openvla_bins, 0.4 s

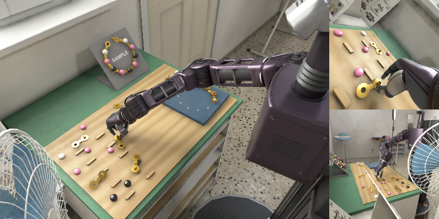R -177 93 976, 0 70 71, -89 -32 32, 10, tips 13 23 104, 13 55 105, 6 37 62, -8 34 55, -18 33 50. Base. Camera 793, 0 -70 -71

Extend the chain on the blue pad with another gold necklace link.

128 132 133 130 128 128 9 128 131 128 129 124 128 128 128 128 128 128 128 128 128 128 128 128 128
